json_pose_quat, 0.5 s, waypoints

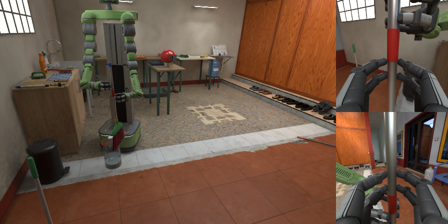R 494 146 904, 1 100 1, 100 0 -1, 15, tips 18 -15 146, 18 15 146, -18 15 146, -18 -16 146. L 490 158 787, 71 -71 0, -71 -71 0, 21, tips 18 19 146, 18 -18 146, -18 -18 146, -18 19 146. Base. Camera 2040 807 1347, -92 -9 -39, -11 99 2
{"right": {"position": [0.494, 0.146, 0.904], "rotation": [0.503, -0.500, -0.494, -0.503], "gripper": 0.015, "thumb": [0.018, -0.015, 0.146], "index": [0.018, 0.015, 0.146], "middle": [-0.018, 0.015, 0.146], "ring": [-0.018, -0.016, 0.146]}, "left": {"position": [0.490, 0.158, 0.787], "rotation": [0.272, 0.653, -0.270, 0.653], "gripper": 0.021, "thumb": [0.018, 0.019, 0.146], "index": [0.018, -0.018, 0.146], "middle": [-0.018, -0.018, 0.146], "ring": [-0.018, 0.019, 0.146]}, "base": [0.000, 0.000, 0.000]}

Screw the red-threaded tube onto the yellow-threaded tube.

{"right": {"position": [0.494, 0.146, 0.905], "gripper": 0.000, "thumb": [0.018, 0.010, 0.132], "index": [0.018, -0.022, 0.124], "middle": [-0.018, -0.019, 0.125], "ring": [-0.018, 0.020, 0.125]}, "left": {"position": [0.489, 0.159, 0.787], "rotation": [0.272, 0.653, -0.271, 0.653], "gripper": 0.001, "thumb": [0.018, -0.003, 0.137], "index": [0.018, 0.010, 0.133], "middle": [-0.018, 0.010, 0.133], "ring": [-0.018, -0.010, 0.133]}}
